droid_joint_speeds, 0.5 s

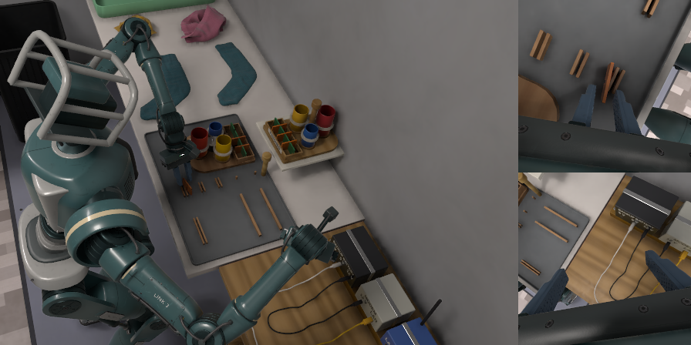R joints 63 61 -27 91 -92 101 -20, 506 -365 279, 35 36 -86, 70 -71 -1, 110. L joints 102 46 -126 132 -107 45 13, 329 104 40, 8 -33 -94, -97 -23 0, 26. Torso joints 337. Base. Camera 28 -872 1369, 32 54 -78, 92 -38 11

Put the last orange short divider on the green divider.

[0.00, 0.00, 0.00, 0.00, 0.00, 0.00, 0.00, 0.00, 0.00, 0.00, 0.00, 0.00, 0.01, 0.00, -0.01, 0.87, 0.000, 0.000, 0.000, 0.000]
